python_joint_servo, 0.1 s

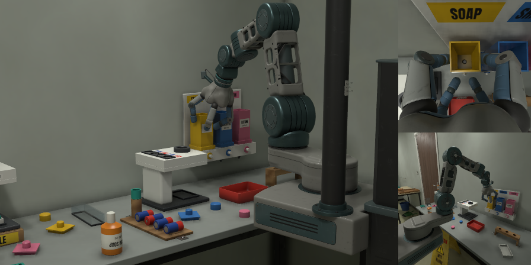R joints 12 9 7 112 -8 33 125, 660 -160 218, 47 -5 -88, -69 -65 -33, 57, tips 0 -49 157, 51 0 158, 0 27 153, -27 0 152. Torso joints 566. Base. Camera -803 1274 528, 71 -68 -16, -69 -72 -1
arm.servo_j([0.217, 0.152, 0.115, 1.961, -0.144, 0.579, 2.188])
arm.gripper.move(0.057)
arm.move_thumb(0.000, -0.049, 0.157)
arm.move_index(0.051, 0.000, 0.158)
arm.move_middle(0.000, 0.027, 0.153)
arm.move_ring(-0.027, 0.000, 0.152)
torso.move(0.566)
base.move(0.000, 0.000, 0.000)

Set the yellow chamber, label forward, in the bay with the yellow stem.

arm.servo_j([0.214, 0.150, 0.117, 1.952, -0.140, 0.591, 2.189])
arm.gripper.move(0.064)
arm.move_thumb(0.000, -0.053, 0.157)
arm.move_index(0.055, 0.000, 0.158)
arm.move_middle(0.000, 0.032, 0.154)
arm.move_ring(-0.032, 0.000, 0.153)
